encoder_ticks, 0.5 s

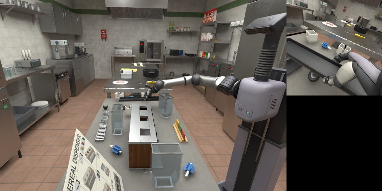R joints 137 96 36 79 -139 -64 120, 410 -669 92, 48 -17 -86, -34 -94 0, 52, tips 12 8 105, 20 73 105, 5 73 105, -9 37 47. Torso joints 736. Base. Camera 929 504 563, -37 -87 -33, -92 39 2
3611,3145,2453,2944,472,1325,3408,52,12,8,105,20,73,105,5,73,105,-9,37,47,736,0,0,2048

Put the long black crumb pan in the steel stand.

3642,3263,2663,3165,466,1187,3164,37,17,49,91,18,51,102,4,50,99,-9,37,47,736,0,0,2048
